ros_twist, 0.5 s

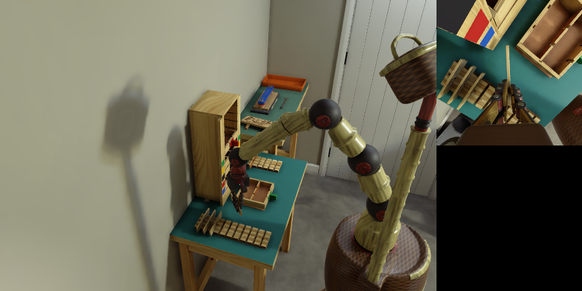R 595 185 78, -1 0 -100, -56 -83 0, 5. Base. Camera -131 1192 1268, 53 -64 -56, -78 -62 -3

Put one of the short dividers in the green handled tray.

twist: {linear: {x: -0.008, y: -0.125, z: -0.004}, angular: {x: 0.02, y: 0.00, z: 0.69}}
gripper: {position: 0.000}
cmd_vel: {linear: {x: 0.000, y: 0.000}, angular: {z: 0.000}}
